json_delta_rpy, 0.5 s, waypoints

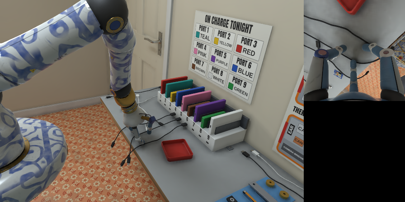R 526 119 799, 35 0 -94, -94 1 -35, 46, tips 0 -30 147, 29 14 146, -28 13 146. Base. Camera 198 -558 1367, 42 77 -47, 89 -46 4

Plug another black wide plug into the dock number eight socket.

{"arm": {"position": {"x": -25.7, "y": 7.4, "z": 0.2}, "rotation": {"roll": 0.1, "pitch": 0.3, "yaw": 0.1}, "grip": 0.38, "thumb": {"thumb_x": 0.0, "thumb_y": -0.1, "thumb_z": 0.0}, "index": {"index_x": 0.2, "index_y": 8.3, "index_z": 2.4}, "middle": {"middle_x": -1.7, "middle_y": 9.2, "middle_z": 2.1}}, "base": {"forward": -0.1, "left": -0.2, "turn_left": 0.0}}
